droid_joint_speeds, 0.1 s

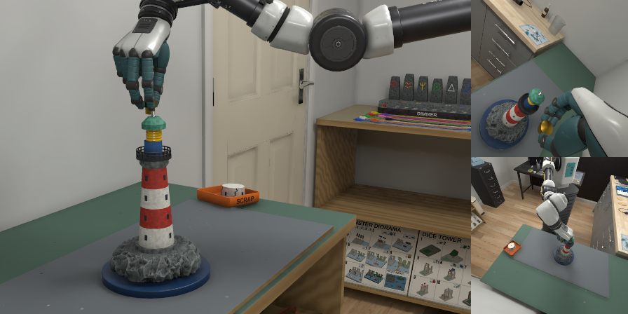R joints 69 24 50 45 -104 -59, 620 -369 1140, 1 -1 -100, 57 82 0, 17, tips 15 29 124, 24 61 126, 6 61 125, -10 41 57, -22 41 51. Torso joints 432. Base. Camera 764 613 1268, -28 -93 -22, -96 29 1

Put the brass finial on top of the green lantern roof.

[0.24, -0.35, -0.14, -0.07, -0.29, -0.17, 0.98, -0.008, -0.034, 0.020, 0.000, 0.000, 0.000, 0.002, 0.008, 0.009, 0.000, 0.000, 0.000, 0.000, 0.000, 0.000, 0.000, 0.000, 0.000, 0.00]
